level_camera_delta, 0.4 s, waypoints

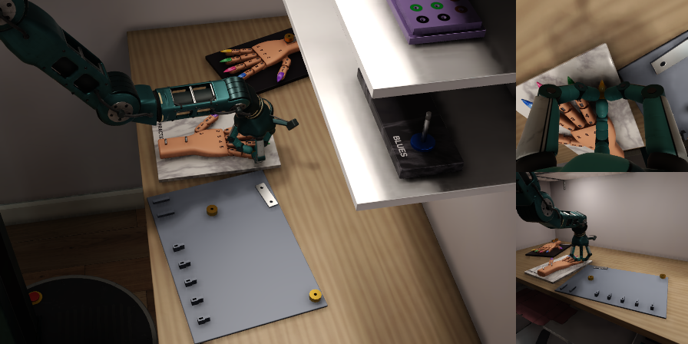R -4 1362 1379, -2 100 -1, -69 -2 -72, 8, tips 0 -13 136, 11 7 137, -9 5 135. Base. Camera 1389, 0 72 70, 100 0 0

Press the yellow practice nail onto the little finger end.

R500501500500500500506t500496500i503502500m497502500 B500500500
